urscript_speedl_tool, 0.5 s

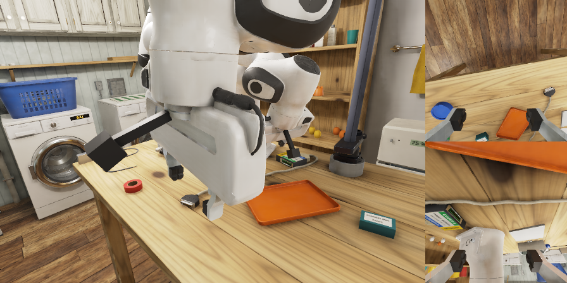R 165 267 691, -19 87 46, -94 -2 -35, 80. L -35 146 252, -12 99 2, -55 -8 83, 80. Camera 383, -2 33 94, 100 7 0

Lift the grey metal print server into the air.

speedl(in_tool([-0.001, -0.034, 0.025, -0.08, -0.05, -0.22]), a=5) # right
rq_move(0) # right
speedl(in_tool([0.000, 0.000, 0.000, 0.00, 0.00, 0.00]), a=5) # left
rq_move(0) # left
